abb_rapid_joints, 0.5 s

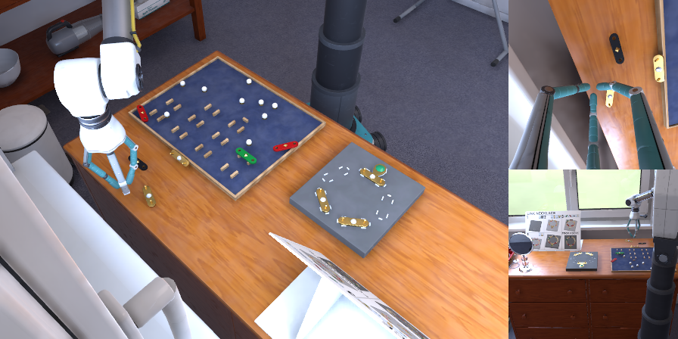R joints -3 70 -17 66 78 -64 -81, 312 -762 37, 0 0 -100, 47 88 0, 15, tips 0 -14 199, 12 7 199, -12 7 200. Torso joints 548. Base. Camera 998 -736 837, -58 24 -78, 42 91 -3
MoveAbsJ [-3.1,70.0,-17.2,65.9,78.3,-63.8,-80.5], vmax, fine, tool0;
g_MoveTo 14.8;
Set_thumb [0.0,-13.8,199.4];
Set_index [12.1,7.2,199.4];
Set_middle [-11.6,7.1,199.6];
Set_torso [547.7];
Set_base [0.0,0.0,0.0];

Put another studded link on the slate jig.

MoveAbsJ [-6.3,72.9,-15.4,70.7,79.6,-63.7,-76.4], vmax, fine, tool0;
Set_index [12.2,7.3,199.3];
Set_middle [-11.6,7.3,199.6];
Set_base [-0.1,0.0,0.0];
